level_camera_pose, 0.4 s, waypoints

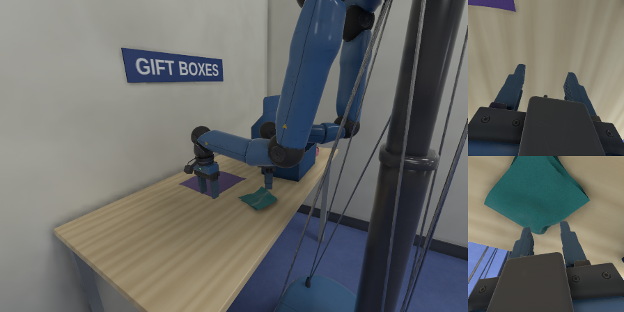R 128 396 828, 0 100 1, 7 -1 100, 42. L -111 391 760, 4 100 3, 73 -1 -69, 60. Base. Camera 471, -1 31 95, 100 4 0
R532599457500600501507499600042 L472598440504600503573499431060 B500500500

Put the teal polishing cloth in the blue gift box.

R531599452500600500478500597045 L470597439500600500573500431060
